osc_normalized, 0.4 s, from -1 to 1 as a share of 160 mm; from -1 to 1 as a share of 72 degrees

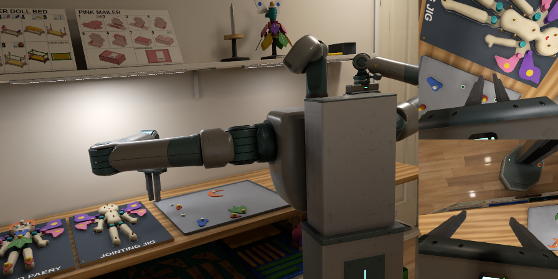R 419 -404 1111, 0 0 -100, 0 100 0, 128. L 511 513 867, 1 1 -100, 69 73 1, 27. Base. Camera -920 519 1356, 97 -18 -18, -19 -98 -8

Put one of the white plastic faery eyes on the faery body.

[0.000, -0.002, -0.001, 0.000, 0.000, 0.000, -1.00, -0.188, -0.493, -0.088, 0.001, 0.002, 0.016, 0.58, 0.000, 0.000, 0.000]
